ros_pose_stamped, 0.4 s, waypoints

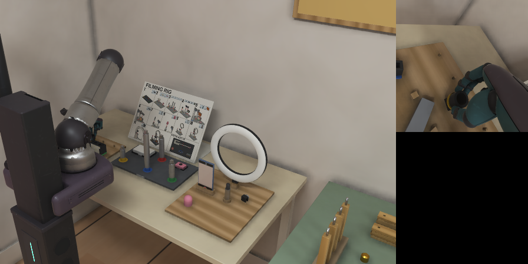R 472 416 798, 0 0 -100, 85 53 0, 24, tips 15 26 124, 24 64 126, 6 65 125, -10 40 61, -21 40 55. Base. Camera -679 -1016 1781, 72 50 -47, 58 -81 2
pose: {position: {x: 0.4716, y: 0.4158, z: 0.7985}, orientation: {x: 0.486, y: 0.874, z: -0.001, w: 0.002}}
gripper: {position: 0.0236}
thumb: {thumb_x: 0.0147, thumb_y: 0.0259, thumb_z: 0.1240}
index: {index_x: 0.0239, index_y: 0.0641, index_z: 0.1255}
middle: {middle_x: 0.0063, middle_y: 0.0647, middle_z: 0.1248}
ring: {ring_x: -0.0096, ring_y: 0.0399, ring_z: 0.0609}
little: {little_x: -0.0207, little_y: 0.0396, little_z: 0.0548}
base: {forward: 0.0000, left: 0.0000, turn_left: 0.000}

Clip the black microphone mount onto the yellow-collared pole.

pose: {position: {x: 0.4716, y: 0.4154, z: 0.8230}, orientation: {x: 0.486, y: 0.874, z: -0.001, w: 0.002}}
gripper: {position: 0.0087}
thumb: {thumb_x: 0.0175, thumb_y: 0.0499, thumb_z: 0.1160}
index: {index_x: 0.0219, index_y: 0.0511, index_z: 0.1215}
middle: {middle_x: 0.0056, middle_y: 0.0535, middle_z: 0.1207}
ring: {ring_x: -0.0095, ring_y: 0.0408, ring_z: 0.0571}
little: {little_x: -0.0207, little_y: 0.0396, little_z: 0.0528}
base: {forward: 0.0001, left: 0.0000, turn_left: 0.000}
